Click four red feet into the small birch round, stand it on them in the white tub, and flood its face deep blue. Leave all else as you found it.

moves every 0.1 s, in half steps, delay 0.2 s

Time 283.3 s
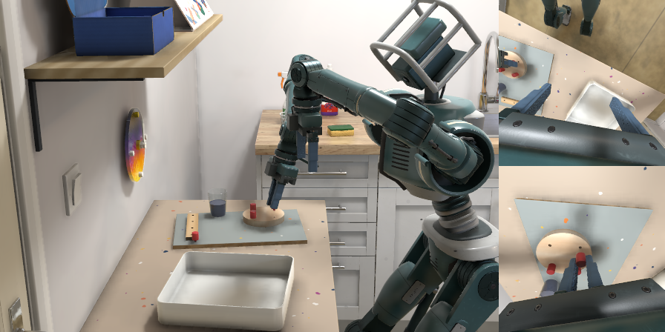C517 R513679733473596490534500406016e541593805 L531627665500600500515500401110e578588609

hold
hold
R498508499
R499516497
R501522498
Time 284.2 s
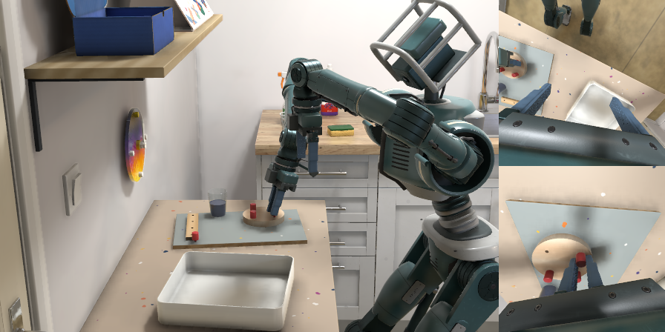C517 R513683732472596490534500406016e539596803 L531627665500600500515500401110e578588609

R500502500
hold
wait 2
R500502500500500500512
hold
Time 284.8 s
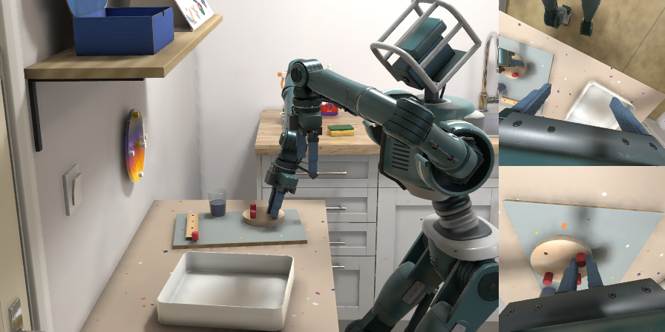C517 R513684732472596490534500406016e539597803 L531627665500600500515500401110e578588609

hold
hold
R502498501501500498500
R504492501505500485500
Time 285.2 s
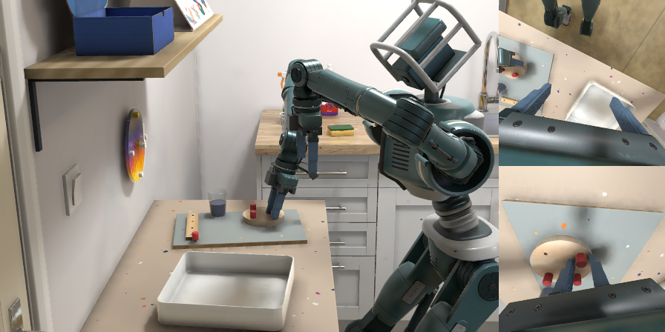C517 R513685732472596490534500406028e538597803 L531627665500600500515500401110e578588609

R508484502512500470500
R510478503514500463500
R511478504512500462472
R508486502508500475500
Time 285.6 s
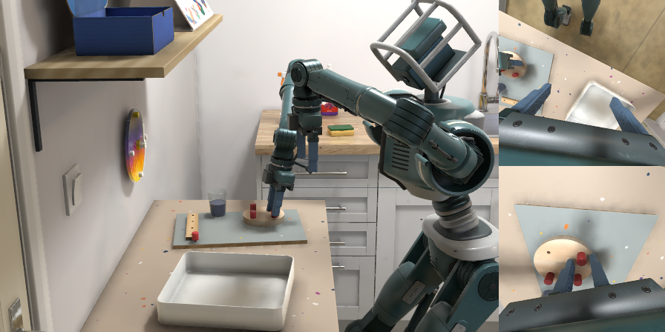C517 R514683733486599495534501406028e538596802 L531627666500600500515500401110e578588609

hold
R501500498
hold
hold
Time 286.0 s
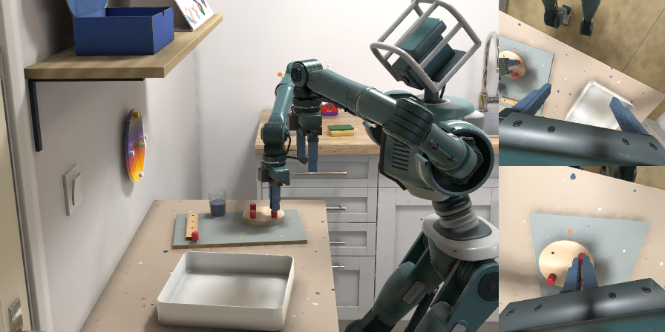C517 R515680733500600500534500406002e537598799 L531627665500600500515500401110e578588609

hold
R496506501
R494512500
R494518498
R496520499e496504492
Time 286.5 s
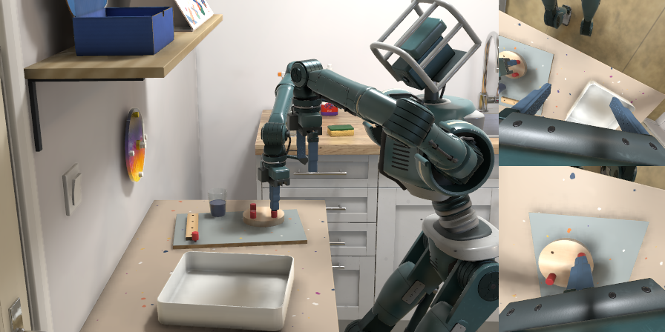C517 R515680733500600500534500406000e537598799 L531627665500600500515500401110e578588609

R496522499
hold
hold
R496528499
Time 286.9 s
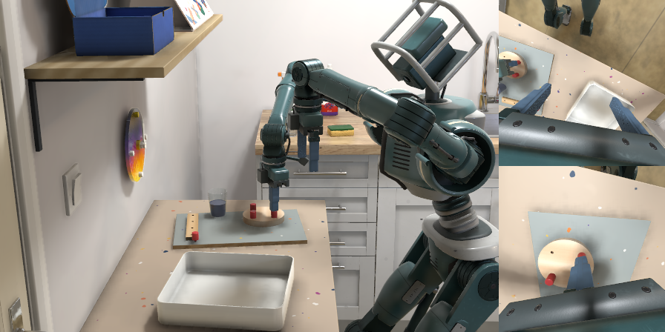C517 R515681733500600501534501406000e536598798 L531626666500600500515500401110e578588609

R496536499
R496542499
R496548499
hold
hold
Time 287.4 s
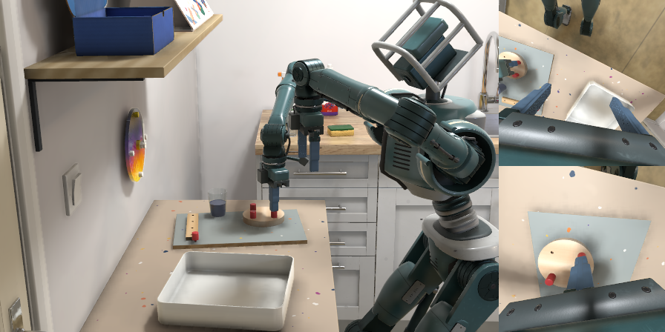C517 R515681733499600501534501406000e536598798 L531626666500600500515500401110e578588609

hold
R496550499
R496552499
R496554499
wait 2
R496538499
R496522499
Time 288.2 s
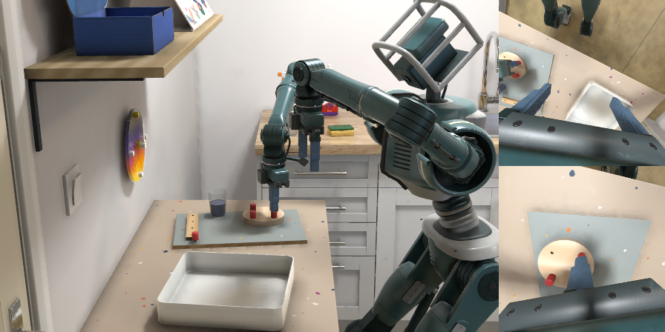C517 R515681733499600501534501406000e536598798 L532626666500600500515500401110e578588609

R498506499
R498492499
R498482499
R498474499497500501534
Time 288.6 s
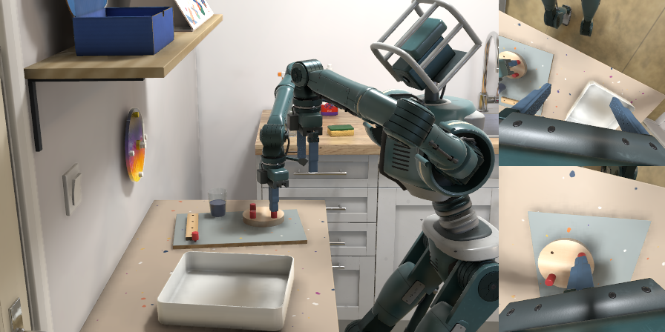C517 R514681733500600501534501406000e536598798 L531627665500600500515500401110e578589609

R491468495497500501500e507482498
R477466486498500506500
R452472472497500510500
R427484460496500513500
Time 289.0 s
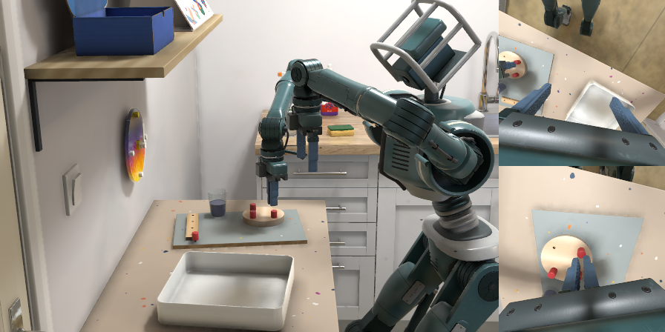C517 R513675732499600499534500406013e537596799 L531627666500600500515500401110e578588609

R410496452494502517500
R404502446494502519500
R400502445493502521500e482518439
R398502444493502521500e483520434
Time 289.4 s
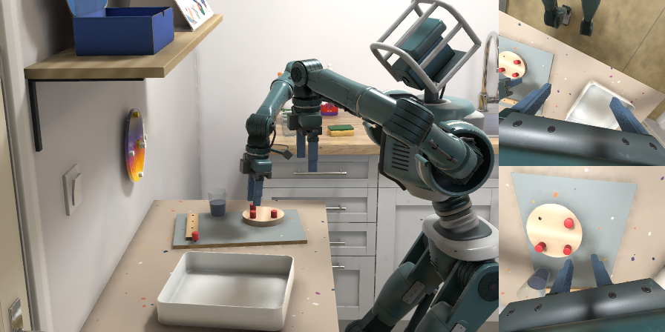C517 R498672724489599497533500406034e535596792 L531627665500600500515500401110e578588609

R398502446491502520500e485526434
R400502445491502520500
R401502447493502521500
R409506450494502519500
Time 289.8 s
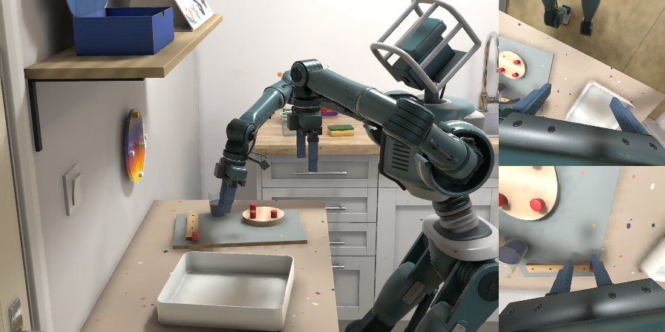C517 R477673713476597492532500405034e532601779 L531627665500600500515500401110e578589609

R428516462495502515500
R452526474496500511500
R475526486498500508500
R491520495
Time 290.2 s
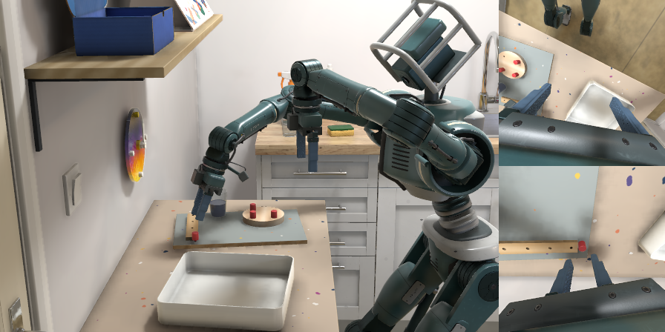C517 R460675703465593489531500405034e530610765 L531627665500600500515500401110e578589609

R498512499
hold
hold
hold
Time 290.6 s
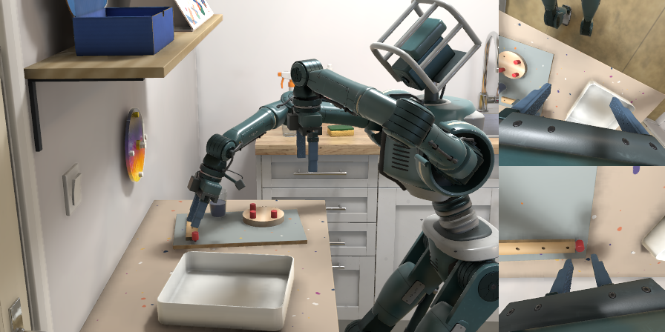C517 R458678702463592488531500405034e530613762 L531627666500600500515500401110e578589609

R498508499
R498520499500500500493
R500532500
R500536500
R500532500
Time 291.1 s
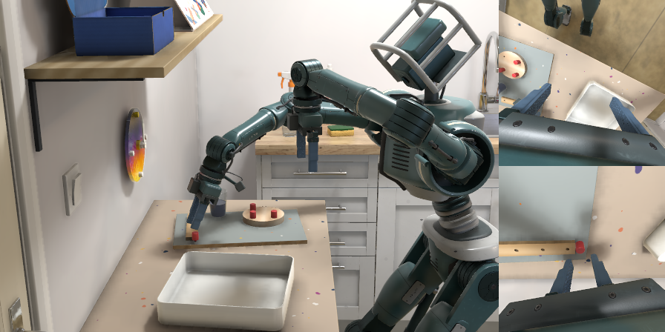C517 R458680702463592488531500405034e530615761 L531627665500600500515500401110e578589609

R500522500
R500512500
hold
hold
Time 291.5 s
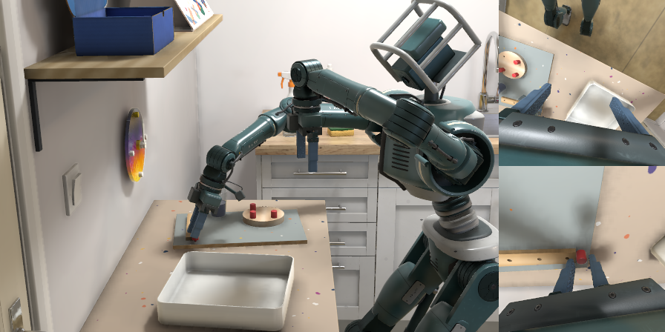C517 R458686702463592488531500405027e529618761 L531627665500600500515500401110e578589609

R500500500500500500473
hold
hold
hold
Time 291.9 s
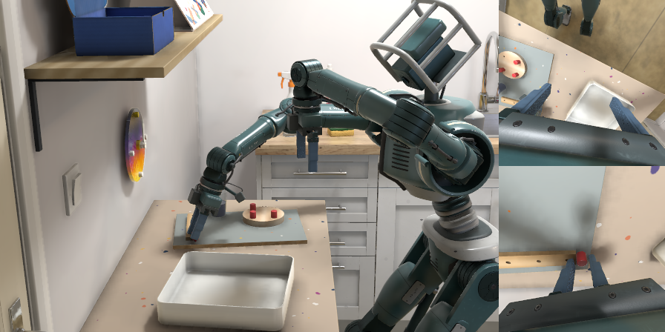C517 R458687702463592488531500405023e529618761 L531627665500600500515500401110e578589609

hold
hold
R500490500
R500478500
R500460500
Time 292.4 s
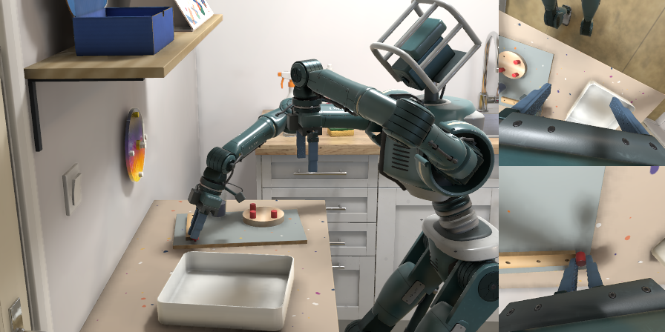C517 R458687702463592488531500405016e529618761 L531627665500600500515500401110e578589609

R502448501
R506444506
R517450514
R538464531
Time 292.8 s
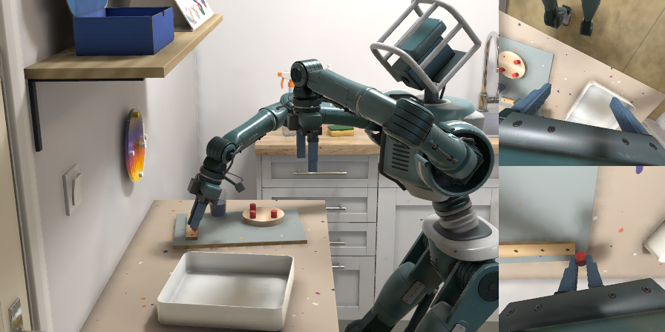C517 R458678702463592488531500405016e530614762 L531627665500600500515500401110e578589609

R558478548e508440578
R575492562
R581498568
R586502572
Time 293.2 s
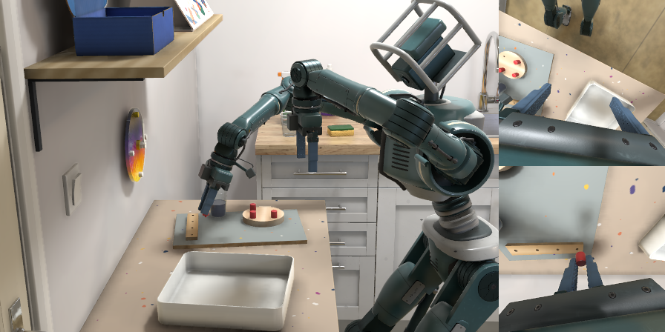C517 R467672710462592488531500405016e530604773 L531627666500600500515500401110e578589609

R586502572
R586502572
R586502572e538470577
R586502572e542478579
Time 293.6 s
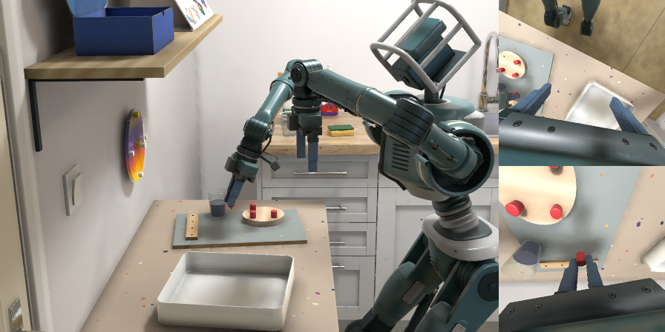C517 R485672724463592488531500405016e536595792 L531627665500600500515500401110e578589609

R584502571e540504586
R580506570e540518586
R572510563e536528577
R554522547502500501500e523536558
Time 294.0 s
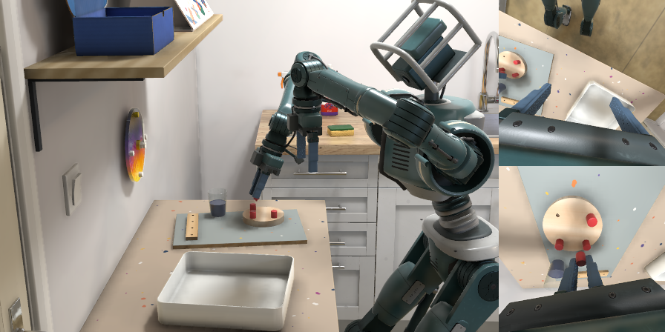C517 R503672739463592487531499405016e544592809 L531627665500600500515500401110e578589609

R533532527e508536534
R515532513e498522512
R504524506
R500514500
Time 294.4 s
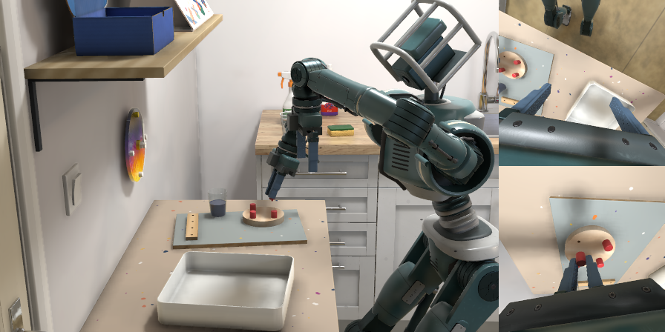C517 R513676747463592488531500405016e549598822 L531627666500600500515500401110e578589609

hold
hold
R500500500
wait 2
R501508498
R501516498
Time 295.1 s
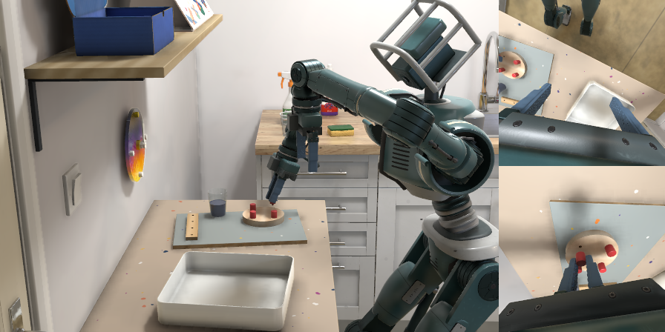C517 R513679747463592488531500405016e548600822 L531627665500600500515500401110e578588609

R501518498
R501518498
R502516501
R500512500e497516503
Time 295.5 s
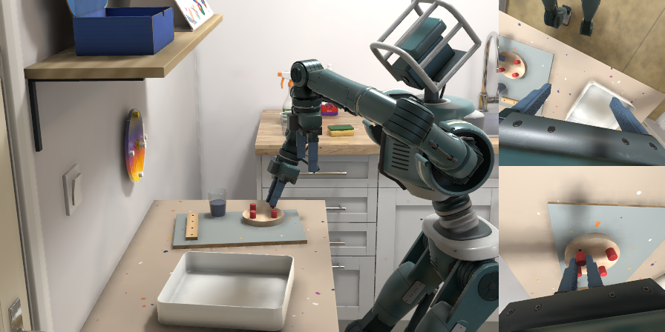C517 R513682747463592488531500405016e547601821 L531627665500600500515500401110e578588609

R500510500
hold
hold
hold
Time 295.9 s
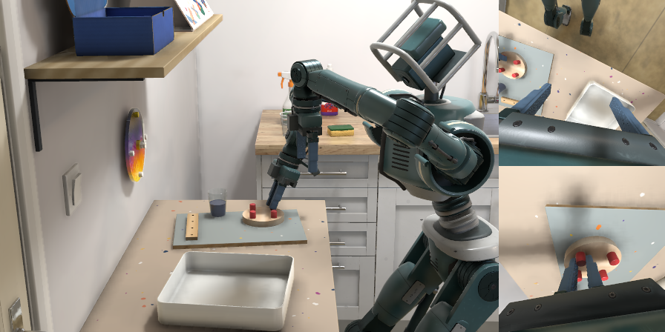C517 R513684747463592488531500405016e546603821 L531627665500600500515500401110e578589609

R500502500500500500512
hold
hold
hold
R500498500501500498500
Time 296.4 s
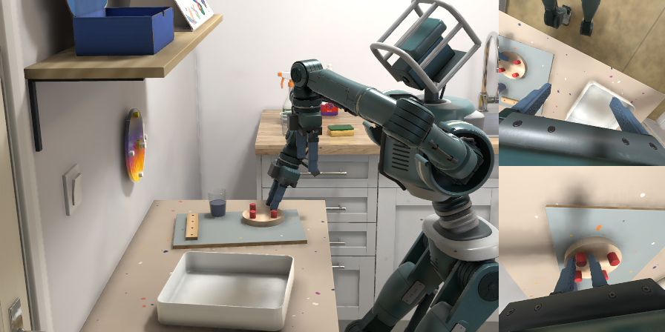C517 R513684747463592488531500405028e546604821 L531627665500600500515500401110e578589609

R501496503504500487500
R505492504508500475500
R508488502511500466500
R512486502513500460500
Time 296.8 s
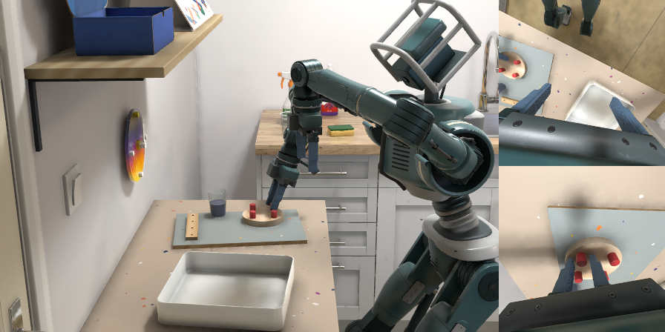C517 R513684747468594490531500405028e546603820 L531627666500600500515500401110e578589609

R510486501512500462500
R510488501510500468472
R506492500507500479500
hold
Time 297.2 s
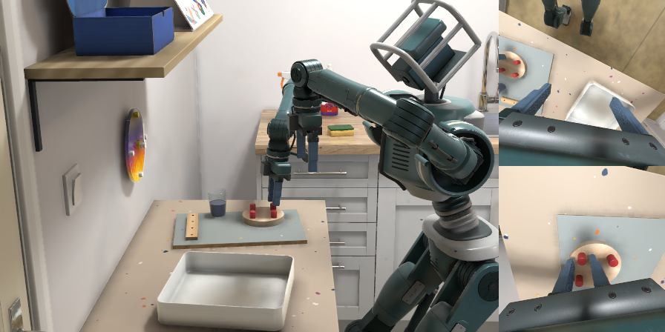C517 R515681748494600498531500405027e544601816 L531627665500600500515500401110e578589609

hold
hold
hold
hold
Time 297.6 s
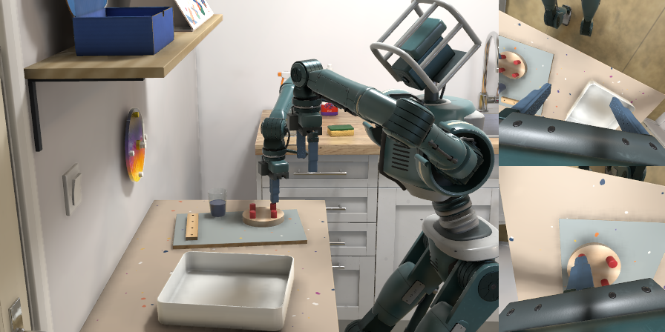C517 R516680748500600500531500405000e542601813 L531627666500600500515500401110e578589609

R494502500
R490506499
R490514497
R497520497
R498528499
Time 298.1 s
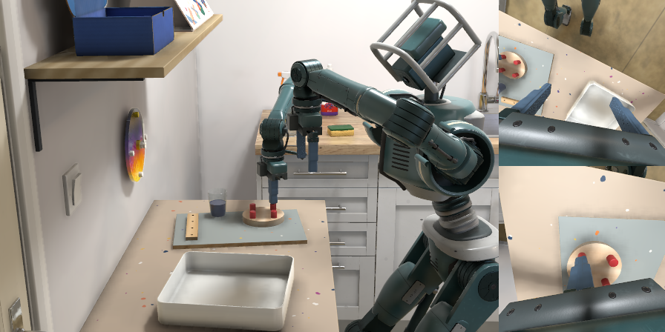C517 R515681747500600500531500405000e542601813 L531627665500600500515500401110e578589609

R498538499
R498544499498500499500e493512496
R498548499
R498550499
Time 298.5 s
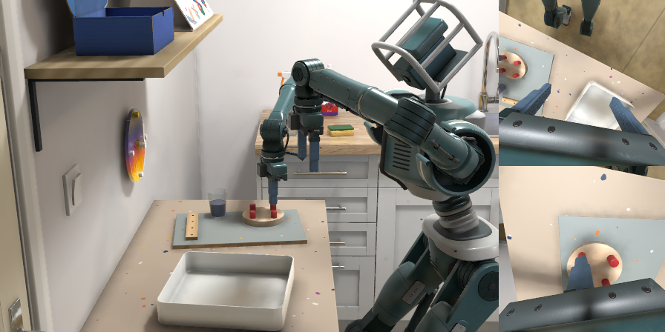C517 R515681748499600501531501405000e541602813 L531626666500600500515500401110e578588609

hold
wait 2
R498536499
R498520499
R498506499
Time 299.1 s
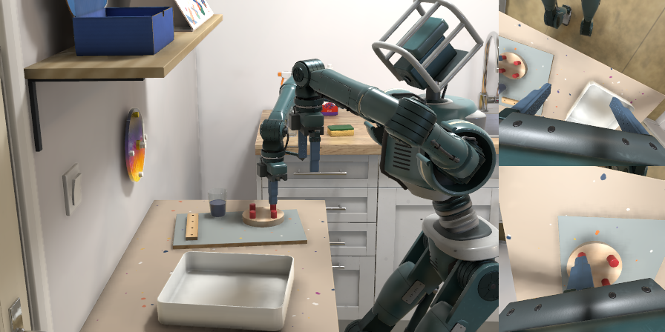C517 R515681747499600500531500405000e541601812 L532627666500600500515500401110e578588609

R498494499500500500530
R499492497499500502500
R501492498
hold
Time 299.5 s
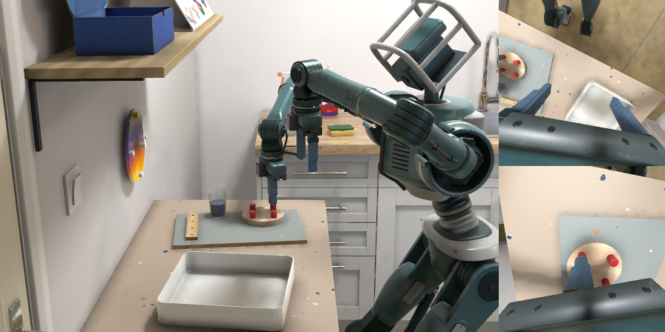C517 R514680747501600501531500405003e541601812 L530627665500600500515500401110e578589609

hold
hold
R498502499499500502500
R496504501496500513500
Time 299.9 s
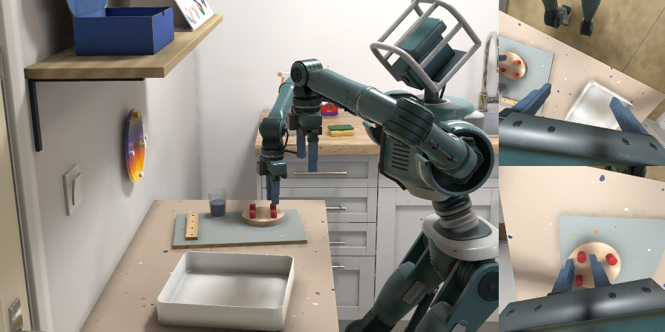C517 R514680747500600500531500405030e542601813 L531627665500600500515500401110e578588609

R496504501492500525500
R496504501489500534500
R494504498488500538500
R492506498488500538500e517500524
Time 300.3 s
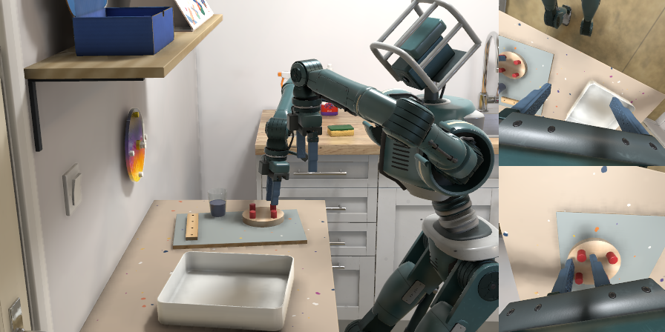C517 R514680747488599496531500405030e543601815 L531627665500600500515500401110e578588609

R494510498490500532500e512506521
R498516499493500521500e503510509
R500520500498500508470
R500516500
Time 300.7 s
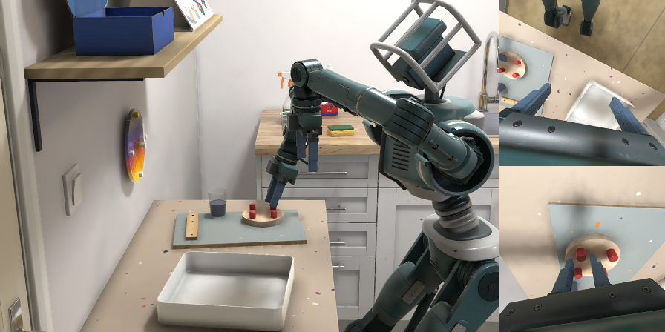C517 R513682747464593488531500405030e547601820 L531627665500600500515500401110e578588609

hold
hold
R498500499
R498494499
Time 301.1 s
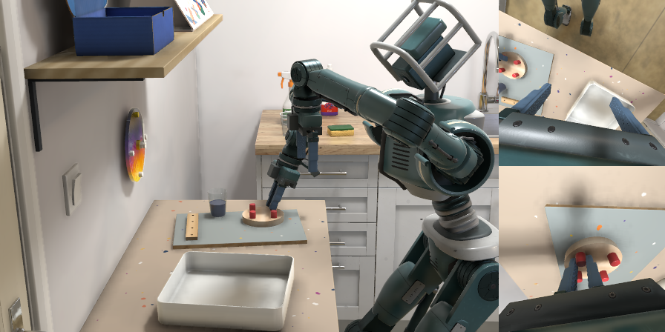C517 R513684747463592488531500405016e546603820 L531627665500600500515500401110e578588609

R498490499
R498488499
hold
hold
R500498500
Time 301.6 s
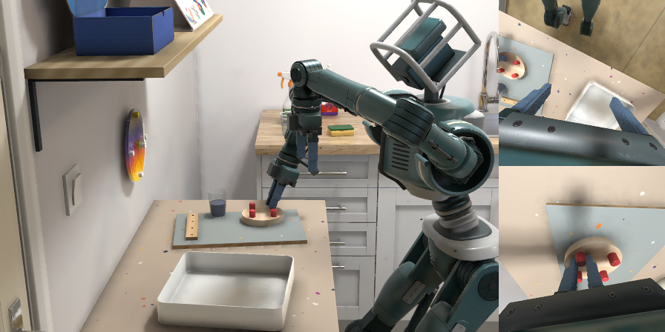C517 R513683747463592488531500405016e546602820 L531627665500600500515500401110e578588609

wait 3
L502502507503498499500
L505504516509494497500
L510506528516492495500
L515508538522488490500e501506496
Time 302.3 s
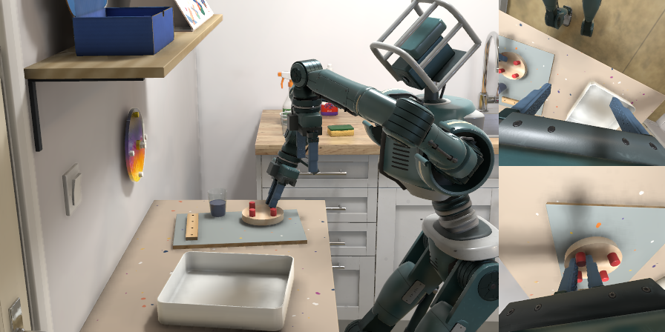C517 R513683747463592488531500405016e546602820 L531627666501600501516501401110e577588609

L520506550530482486500e501506496
L522500562535476482500
L527494572541472476500
R500498500 L531486579546466469500
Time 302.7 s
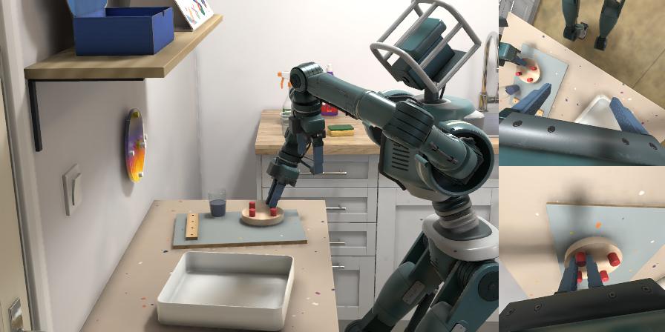C517 R513683747463592488531500405016e547602820 L534628675507598519527517405110e577590608

L532476584548462461500
L531462586551458453500
L529444585552454441500e500524487
L523428579554450431500
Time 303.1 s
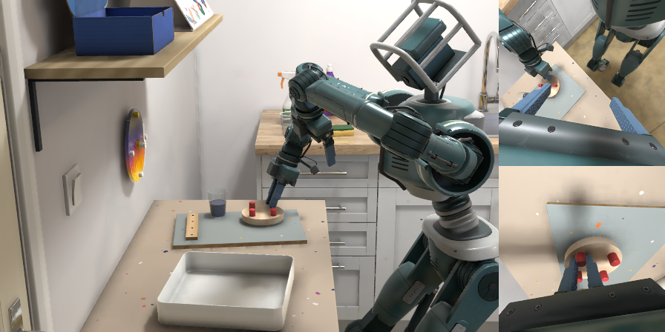C517 R513683747463592488531500405016e547602821 L540624692520583553555535424110e576595606

L513414569553450420500
L499404556553450408500
L480396542552452397500
L460394525549454386500
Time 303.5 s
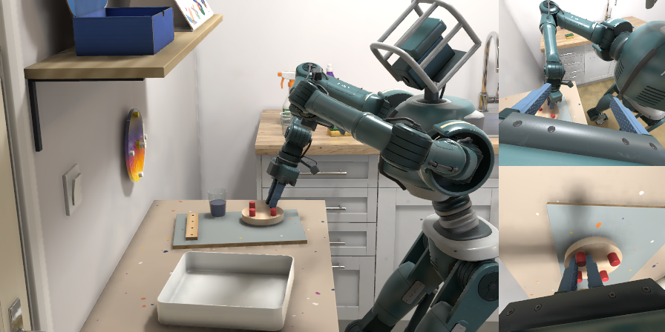C517 R513683747463592488531500405016e547602821 L544609708528543586591518462110e576600604

L441400506548458377500
L422414488549464369500
L407434470550470365500
L395458456550476358500
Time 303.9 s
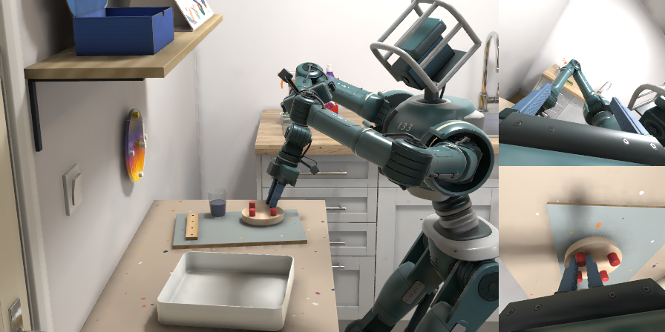C517 R513683747463592488531500405016e547602821 L535588712511492599584448487110e576607601

L389484446553482355500
L391512440555488356500
L398540438555492356500
L412566440553494360500
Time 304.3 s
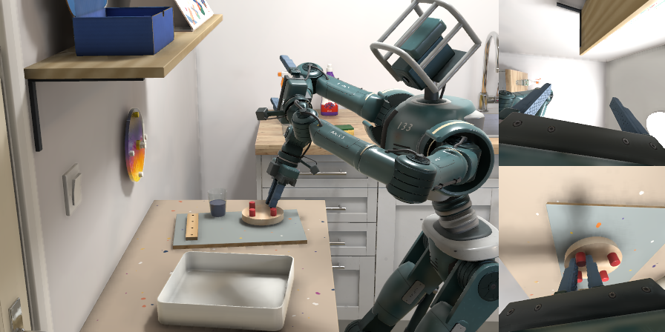C517 R513683747463592488531500405016e547602821 L513582702470465589506406466110e578615598

L430586448554496364500
L451602457555496368500
L469610465552498372500
L490612474549498379500
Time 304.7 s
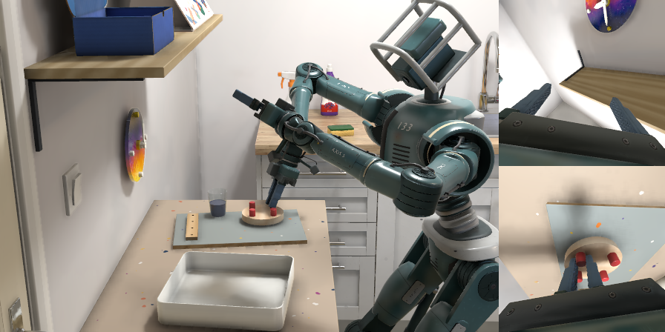C517 R513683747463592488531500405016e547602821 L496596691438481576434461436110e581621595

L510606482545498386500
L526602491541498391500
L537590495536498400500e512520495
L546580502531498409500
